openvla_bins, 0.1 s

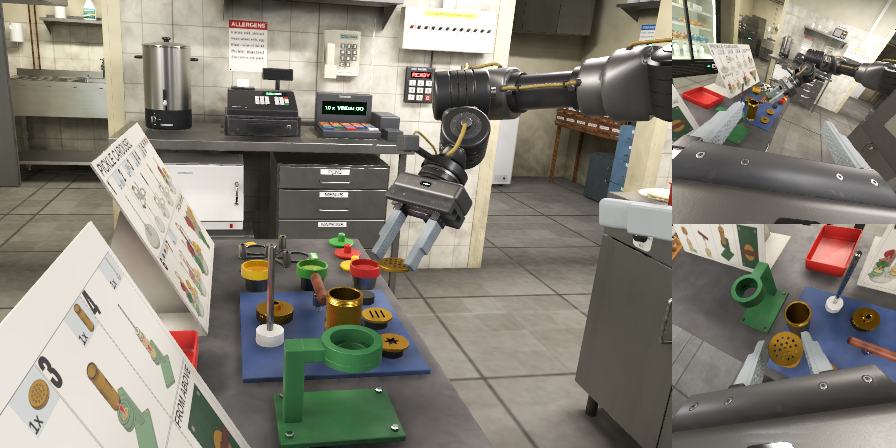R 84 43 817, -51 82 -26, -71 -23 66, 47. L 262 -16 452, -38 -14 91, 92 -15 36, 110. Camera 431, 5 -96 -29

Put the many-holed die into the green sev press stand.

125 133 110 127 137 131 87 128 128 128 128 128 128 255
